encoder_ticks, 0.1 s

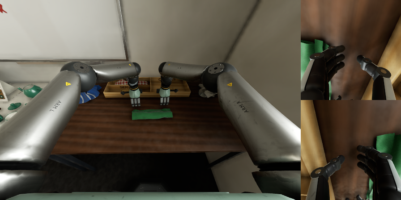R joints 97 3 -126 50 -63 26 -44, 687 -99 29, 4 1 -100, -99 -10 -4, 28, tips 0 -24 145, 23 22 147, 0 22 146, -23 22 147. L joints 97 4 -127 52 -64 27 -33, 673 112 28, 0 0 -100, 100 10 0, 28, tips 0 24 145, 23 -22 147, 0 -22 147, -23 -22 147. Torso joints 686. Base. Head 0 46. Camera 138 0 614, 69 0 -72, 0 -100 0
3149,2081,611,2616,1333,2348,1549,28,0,-24,145,23,22,147,0,22,146,-23,22,147,3154,2098,609,2640,1316,2357,1676,28,0,24,145,23,-22,147,0,-22,147,-23,-22,147,686,0,0,2048,2048,2569

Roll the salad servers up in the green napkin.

3161,2089,617,2632,1326,2346,1552,47,0,-35,145,23,33,147,0,33,146,-23,33,147,3166,2102,615,2654,1309,2357,1680,46,0,35,145,23,-33,147,0,-33,147,-23,-33,147,686,0,0,2048,2048,2569
